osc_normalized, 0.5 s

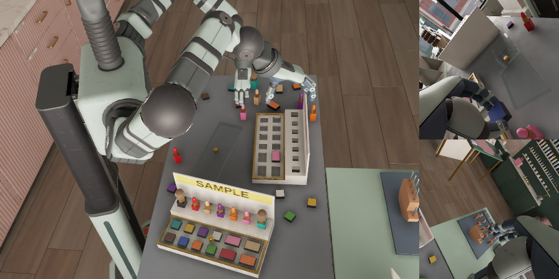R 462 -188 449, 0 0 -100, 100 0 0, 81, tips 13 -10 103, 18 89 104, 3 90 105, -11 90 102. L 418 205 118, 0 0 -100, 29 96 0, 24, tips 13 -20 104, 20 -56 105, 5 -57 105, -8 -35 48. Base. Camera 217 -915 1120, 4 69 -72, 98 -17 -10

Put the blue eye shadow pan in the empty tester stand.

[0.001, -0.006, -0.001, 0.000, 0.000, 0.000, -1.00, 0.000, 0.000, 0.000, 0.000, 0.000, 0.000, 0.000, 0.000, 0.000, 0.000, 0.000, 0.000, 0.353, -0.400, -0.271, 0.000, 0.000, 0.000, 0.78, 0.000, 0.000, 0.000, 0.000, 0.000, 0.000, 0.000, 0.000, 0.000, 0.000, -0.006, -0.007, 0.000, 0.000, 0.000]
